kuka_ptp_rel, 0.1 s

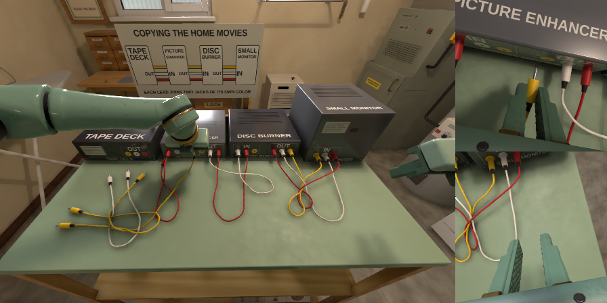R joints 136 90 -109 134 113 -100 75, 427 -378 173, 45 -1 -89, 0 -100 1, 22. L joints 112 26 -109 96 -129 79 -127, 597 107 77, 43 0 -90, 0 -100 0, 12. Torso joints 270. Base. Head 0 41. Camera 179 -1 452, 75 0 -66, 0 -100 0

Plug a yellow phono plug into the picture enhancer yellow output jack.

L: PTP_REL {A1 -0.92, A2 -0.92, A3 -0.24, A4 -0.97, A5 -0.64, A6 -0.45, A7 0.80}
L: GRIP(0.0)
